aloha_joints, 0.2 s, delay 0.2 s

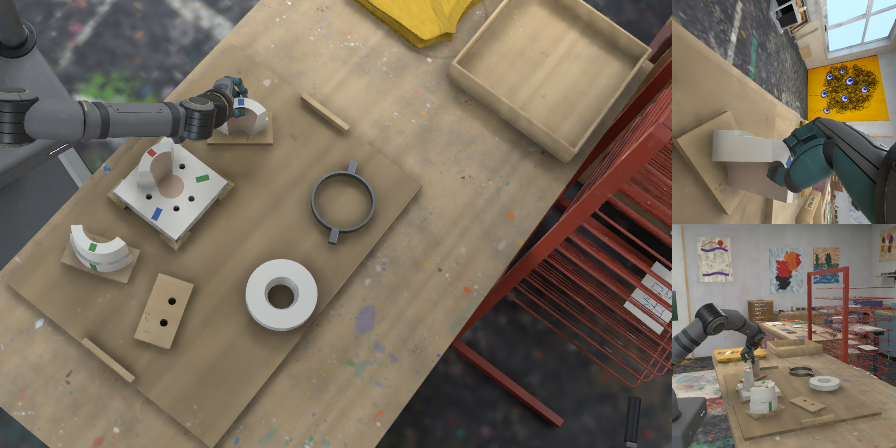R joints -3 45 58 91 9 42 -121, 336 439 100, 27 44 -85, -85 52 0, 16, tips 13 26 103, 17 55 105, 3 55 104. Torso joints 509. Base. Camera 1016 -78 1847, -20 28 -94, 58 80 12
[-0.050, 0.785, 1.011, 1.580, 0.165, 0.736, -2.108, 0.20, 0.013, 0.026, 0.103, 0.017, 0.055, 0.105, 0.003, 0.055, 0.104, 0.509, 0.000, 0.000, 0.000]

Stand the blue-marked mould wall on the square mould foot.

[-0.042, 0.746, 1.027, 1.558, 0.175, 0.780, -2.080, 0.01, 0.016, 0.055, 0.090, 0.017, 0.034, 0.097, 0.003, 0.044, 0.101, 0.509, 0.000, 0.000, 0.000]
